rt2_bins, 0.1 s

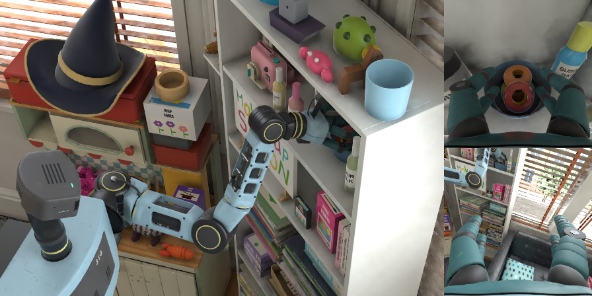R 324 -338 1405, 56 82 -11, 81 -52 26, 112, tips 19 -66 131, 19 66 131, -19 66 131, -19 -66 131. L 597 464 1538, 75 54 -37, 59 -81 0, 69, tips 19 42 131, 19 -43 131, -19 -41 131, -19 40 131. Camera 735 -711 2695, -25 65 -72, 95 30 -6

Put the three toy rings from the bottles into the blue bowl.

0 128 128 128 128 128 128 0 128 128 128 128 128 128 128 128 128 128 128 128 124 126 131 128 128 128 91 128 129 128 128 127 128 128 125 128 128 132 128
